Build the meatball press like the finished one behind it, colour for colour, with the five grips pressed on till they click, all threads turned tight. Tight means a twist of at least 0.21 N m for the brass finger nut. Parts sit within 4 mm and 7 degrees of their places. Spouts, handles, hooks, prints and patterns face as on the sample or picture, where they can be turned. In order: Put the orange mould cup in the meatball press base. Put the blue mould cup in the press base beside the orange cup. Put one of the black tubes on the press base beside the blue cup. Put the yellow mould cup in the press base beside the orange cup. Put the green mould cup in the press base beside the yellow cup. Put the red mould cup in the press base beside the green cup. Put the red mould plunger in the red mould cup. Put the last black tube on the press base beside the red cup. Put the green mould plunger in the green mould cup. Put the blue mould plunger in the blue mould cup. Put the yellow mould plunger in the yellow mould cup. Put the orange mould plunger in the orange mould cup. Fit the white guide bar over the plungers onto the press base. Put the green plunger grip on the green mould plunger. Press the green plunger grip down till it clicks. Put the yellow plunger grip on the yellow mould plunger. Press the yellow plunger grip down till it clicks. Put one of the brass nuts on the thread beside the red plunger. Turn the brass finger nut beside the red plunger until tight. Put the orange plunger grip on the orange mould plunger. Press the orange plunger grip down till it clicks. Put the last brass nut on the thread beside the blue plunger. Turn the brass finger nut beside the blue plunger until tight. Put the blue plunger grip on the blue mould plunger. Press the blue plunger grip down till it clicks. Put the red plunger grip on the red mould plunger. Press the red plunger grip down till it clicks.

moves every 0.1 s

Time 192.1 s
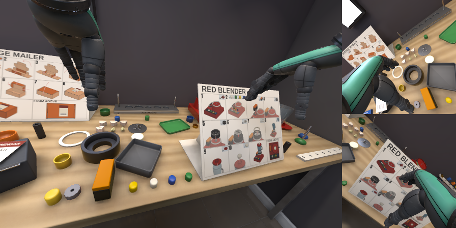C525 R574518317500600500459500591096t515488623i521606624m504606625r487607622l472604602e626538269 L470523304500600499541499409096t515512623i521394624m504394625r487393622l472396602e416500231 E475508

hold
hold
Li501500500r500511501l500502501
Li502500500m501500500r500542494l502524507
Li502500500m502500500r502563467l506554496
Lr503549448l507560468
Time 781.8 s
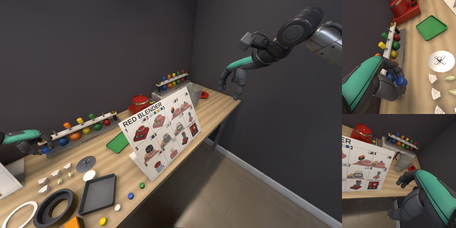C539 R561552344500600500474500597063t515507625i524585625m506585625r490540566l478539559e622540266 L362612322501600500466500406017t515468624i524436625m507436625r490458556l478459551e403592242 E500536

L491456521501483499500
L491470520501482500500
L491486519501482500500
L491497520500482499500
L491500521501482499500
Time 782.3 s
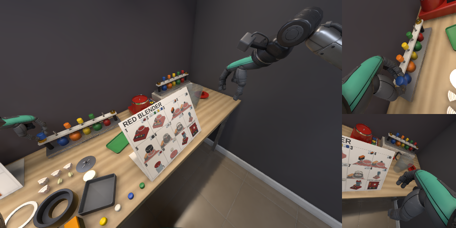C539 R561552344500600500474500597063t515507625i524585625m506585625r490540566l478539559e622540266 L358601332501600501493501400017t515468624i524436625m507436625r490458556l478459551e401587249 E500536

L491500521501481500500
L491500520501481500500
L492499520501481500500
L492500520501482500500
L492500520501483500500
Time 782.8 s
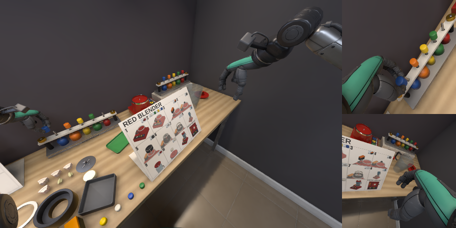C539 R561552344500600500474500597063t515507625i524585625m506585625r490540566l478539559e622540266 L353602343502600503528502404017t515468624i524436625m507436625r490458556l478459551e403586255 E500536

L492499518501484500500
L494499514500487500500
L496500509500492500500
L498500504500496500500
hold
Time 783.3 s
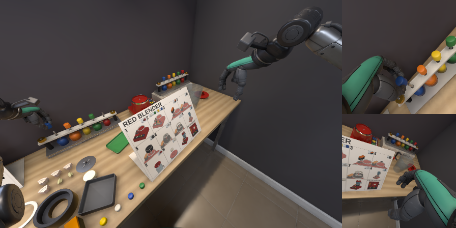C539 R561552344500600500474500597063t515507625i524585625m506585625r490540566l478539559e622540266 L351602348502600503543502410017t515468624i524436625m507436625r490458556l478459551e404584260 E500536

L500499500
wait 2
L500507501500500501500
L501514501499500501500
L501517501499500501500
L500513501
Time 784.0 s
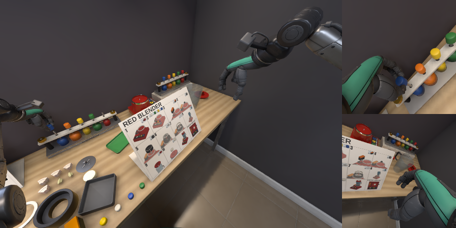C539 R561552344500600500474500597063t515507625i524585625m506585625r490540566l478539559e622540266 L351606349500600503543502410017t515468624i524436625m507436625r490458556l478459551e405585260 E500536

L500507500
hold
hold
hold
L500501500499500500500
L500502500
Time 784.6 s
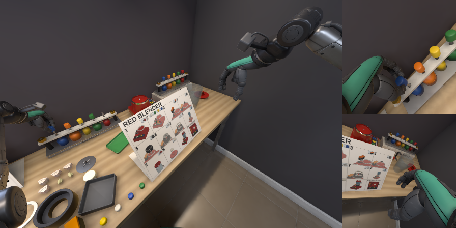C539 R561552344500600500474500597063t515507625i524585625m506585625r490540566l478539559e622540266 L351608349500600502543502410017t515468624i524436625m507436625r490458556l478459551e405585260 E500536

L500504500
L500505500
L500506500
L500506500
hold
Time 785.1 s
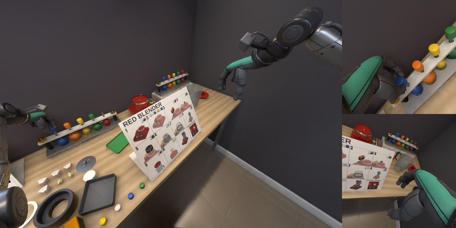C539 R561552344500600500474500597063t515507625i524585625m506585625r490540566l478539559e622540266 L351611349500600502543502410017t515468624i524436625m507436625r490458556l478459551e405586259 E500536

Lt503487496i498509497r500499499l500499500
hold
hold
L500501500
Lt501491497i499506498m500504498
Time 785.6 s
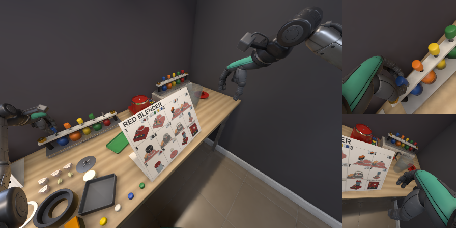C539 R561552344500600500474500597063t515507625i524585625m506585625r490540566l478539559e622540266 L351611349500600502543502410017t517468624i523436625m507437625r490457556l478458551e406586259 E500536

L501502500t500497499i500502499m500501499
Lt500501500i500499500m500499500
Lt500501500i500499500m500498500
Lt500501500i500498500m500498500
Lt500502500i500498500m500497500
Lt500502500i500497500
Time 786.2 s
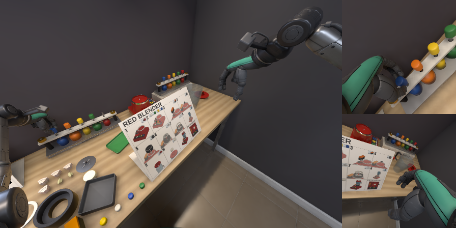C539 R561552344500600500474500597063t515507625i524585625m506585625r490540566l478539559e622540266 L351612349500600502543502410022t516471624i524434625m507434625r490457556l478458551e406586259 E500536

Lt500502500i500499500r500501501l500501501
L500498500t499502500i500499500r500501502l501502504
L500491500499500500500r500502506l500501503
L499484500r500501504l501502505
L498482503499500500500t499501500r500503504l500500503
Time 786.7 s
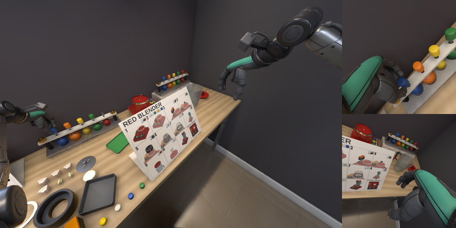C539 R561552344500600500474500597063t515507625i524585625m506585625r490540566l478539559e622540266 L351608349500600501543501410027t515474624i524432625m507432625r490459561l478460556e405585260 E500536

L497486506499500500500r500502503l500500503
L497493505r500501503l500500502
hold
Lr500500502l501500501
Lt500498500i500502500m500502500r500499502l501501502
Lt500496500i500504500m500504500
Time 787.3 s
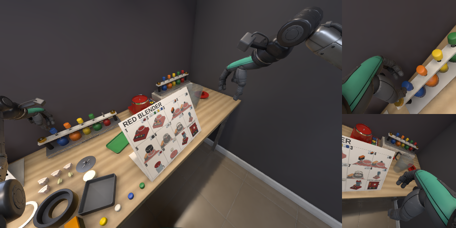C539 R561552344500600500474500597063t515507625i524585625m506585625r490540566l478539559e622540266 L350605350500600500543500410027t515474624i524432625m507432625r490461565l478460558e404582262 E500536

Li500504500m500504500
Lt500497500i500504500m500505500
Lt500497500i500504500m500505500
Li500504500m500505500
Lt500497500i500505500m500505500
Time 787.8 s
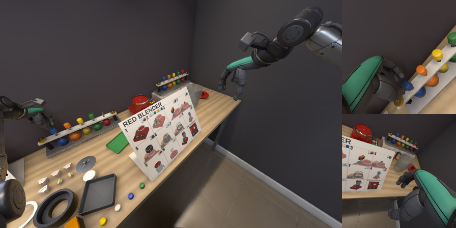C539 R561552344500600500474500597063t515507625i524585625m506585625r490540566l478539559e622540266 L350605350500600500543500410015t515469624i524438625m507440625r490460566l479461560e404582262 E500536

Lt500497500i500505500m500505500
Lt500497500i500505500m500505500
Lt500497500i500505500m500505500
Lt500497500i500505500m500505500
Lt500496500i500505500
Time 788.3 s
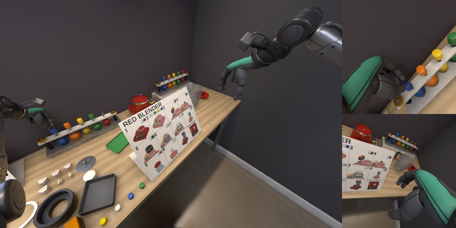C539 R561552344500600500474500597063t515507625i524585625m506585625r490540566l478539559e622540266 L350605350500600500543500410002t515464624i524446626m507448625r490460566l479461560e404582262 E500536

Lt500496500
Lt500496500
Lt500496500
Lt500496500
Lt500497499i499502499m499502499l500500499
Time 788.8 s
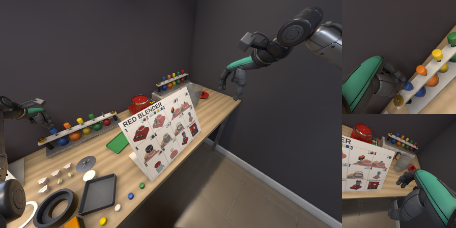C539 R561552344500600500474500597063t515507625i524585625m506585625r490540566l478539559e622540266 L350605350500600500543500410000t515460624i524449626m507450625r490460566l479461560e404582262 E500536

Lt500496499r500499498l500500498
Lr500500497l500500497
Lm500502499r500500497
L500501501r500500497l501499498
L500503501
L500504501r500499498l500499498
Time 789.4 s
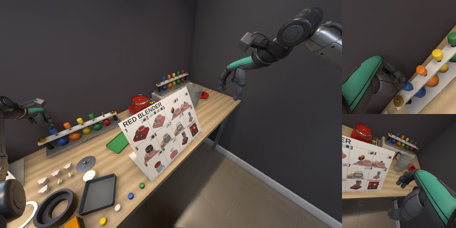C539 R561552344500600500474500597063t515507625i524585625m506585625r490540566l478539559e622540266 L350606351500600500543500410000t515459624i524450625m506450625r490460562l479460556e404582262 E500536

L500505500
L500506500
L501506500t500495498i499503499
L500506500t501491496i499505498m500505497
L500506500t501489496i498507498m500506497r499499498l500499498
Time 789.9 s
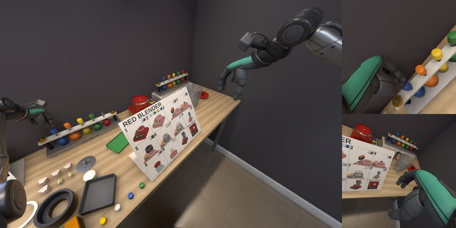C539 R561552344500600500474500597063t515507625i524585625m506585625r490540566l478539559e621540266 L350607351500600500543500410000t515458624i524450625m506450625r490459561l479460555e404582263 E500536

Lt501489496r499500497
Lr500499497l500499498
Lr500499498l500499498
L500509501r500499498
L500512501
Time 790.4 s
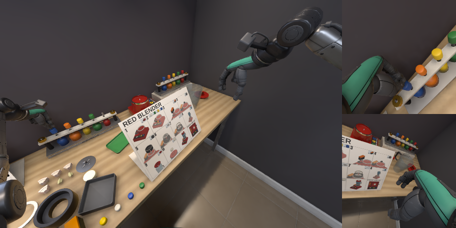C539 R561552344500600500474500597063t515507625i524585625m506585625r490540566l478539559e621540266 L350607351500600501543501410000t515458624i523451625m507451625r490458557l478458552e404582263 E500536

L500515500r500499499
L500517500
L500518501
L500518501
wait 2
L500512501
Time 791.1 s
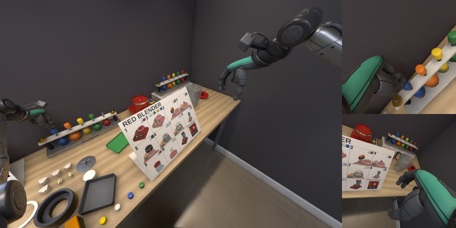C539 R561552344500600500474500597063t515507625i524585625m506585625r490540566l478539559e621540267 L349607351500600501543502410000t515457623i523450626m507451625r490457556l478458551e404583263 E500536

L500508501
L500502501
L500496500t501490496i499504498
L500490500t501496498i500499499m499499499r500501502l501501501
L500485500t500508500i501489500m500489500r500503504l500501503
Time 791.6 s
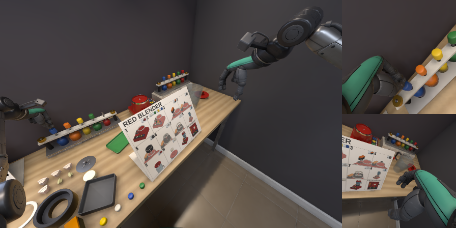C539 R561552344500600500474500597063t515507625i524585625m506585625r490540566l478539559e622540266 L350606350500600500543500410000t515458624i523451625m507451625r490457557l478458551e404582262 E500536

L500485499t500516501i502481502m501484501r500501506l500502504
L500488499t500517501i501484499m500483501r500501504
L500493500i500489499l501501505
Lr500500502
Lt500501500r500500502l501501503
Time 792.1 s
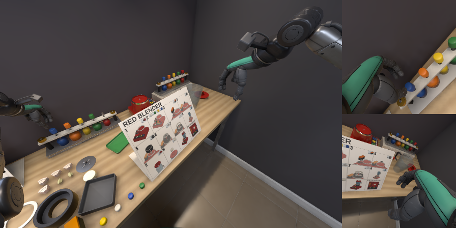C539 R561552344500600500474500597063t515507625i524585625m506585625r490540566l478539559e622540266 L350601351500600500543500410029t515475624i524432625m506431625r490459563l479461558e403580263 E500536

Lr500500502l500500501
Lr500500502l500500501
L500499500e497499497
Le487494489
Lr500501501e478489481
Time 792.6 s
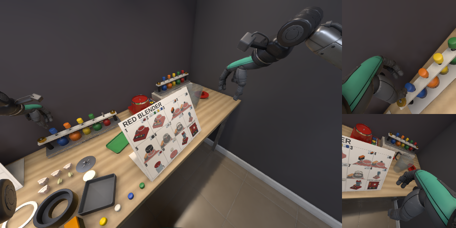C539 R561552344500600500474500597063t515507625i524585625m506585625r490540566l478539559e622540266 L350601351500600500543500410030t515476624i524431625m506431625r490459565l479461560e401580262 E500536

Le474484478
Le475482479
L500499500e477479481
Le479476483
Le481474485
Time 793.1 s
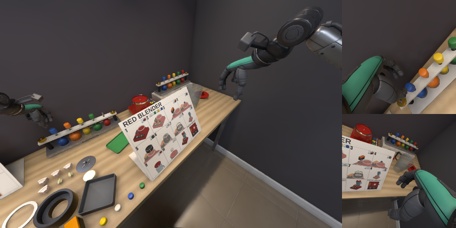C539 R561552344500600500474500597063t515507625i524585625m506585625r490540566l478539559e622540266 L350601351500600500543500410030t515476624i524431625m506431625r490460566l479461560e390570252 E500536

L500499500e483473487
Le485473491
Le488474492
Le491476494
L501499501500501500500e493478496
